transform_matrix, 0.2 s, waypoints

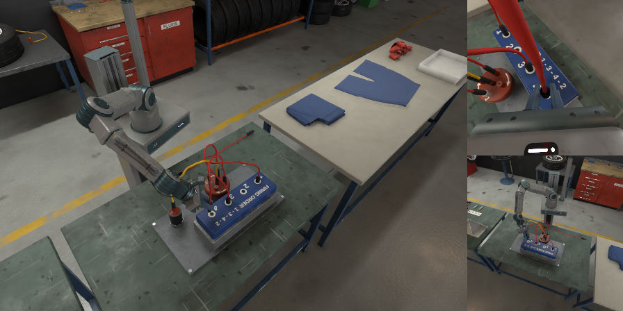R 635 -226 203, 46 44 -77, 70 -72 1, 18. Base. Camera 1021 -712 1117, -36 60 -71, 84 54 4
matrix: 0.545 0.698 0.464 0.635 0.538 -0.716 0.444 -0.226 0.642 0.008 -0.766 0.203; gripper: 0.018
base: 0.000 0.000 0.000

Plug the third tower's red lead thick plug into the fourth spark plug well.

matrix: 0.501 0.697 0.513 0.634 0.500 -0.717 0.485 -0.227 0.706 0.014 -0.708 0.190; gripper: 0.000
